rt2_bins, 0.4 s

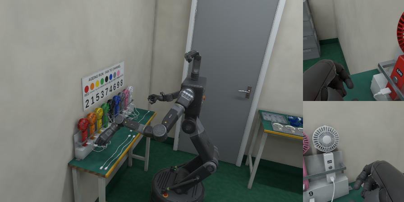R 439 -247 160, 67 33 -67, 67 -66 34, 9, tips 17 29 106, 18 65 108, 6 43 74, -10 40 66, -21 39 59. L 542 555 129, 59 0 -81, 0 -100 0, 9, tips 17 -30 107, 18 -65 108, 7 -44 74, -10 -40 66, -21 -39 59. Base. Camera -190 1722 1023, 27 -88 -38, -95 -32 7

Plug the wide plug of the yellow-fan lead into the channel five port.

0 128 128 128 128 128 128 230 128 128 128 128 128 128 128 128 128 128 128 128 128 128 128 135 129 130 128 128 128 231 128 128 128 128 128 128 128 128 128 128 128 128 128 128 128 128 128 128
